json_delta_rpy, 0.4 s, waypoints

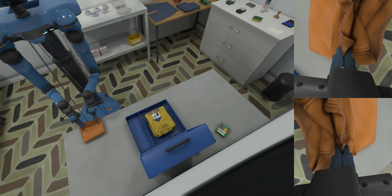R 503 -44 822, 56 16 -81, 82 1 57, 5. L 503 75 822, 57 -15 -81, -82 -1 -57, 7. Base. Camera 1144 329 1823, -53 18 -83, 43 90 -8

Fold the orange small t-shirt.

{"right": {"position": {"x": 10.9, "y": 0.4, "z": 7.4}, "rotation": {"roll": -0.3, "pitch": 4.5, "yaw": -0.4}, "grip": 0.47}, "left": {"position": {"x": 10.8, "y": 0.3, "z": 6.8}, "rotation": {"roll": -0.2, "pitch": 4.9, "yaw": -0.3}, "grip": 0.49}, "base": {"forward": 0.1, "left": 0.0, "turn_left": 0.0}}
